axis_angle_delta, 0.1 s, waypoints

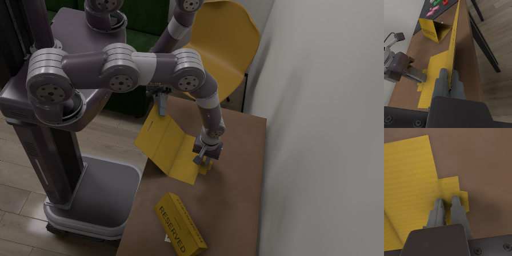R 478 -40 13, 1 0 -100, 99 -13 1, 14. L 284 63 108, 28 -88 -38, -69 9 -71, 5. Base. Camera 410 -709 1083, 0 60 -80, 98 17 13

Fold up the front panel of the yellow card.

right position: -0.3 0.0 -0.5; rotation: -0.21 0.94 0.28 1.2; gripper: 1.4
left position: 1.3 -0.2 0.9; rotation: 0.10 1.00 0.00 5.3; gripper: 0.0
base: 0.0 0.0 0.0
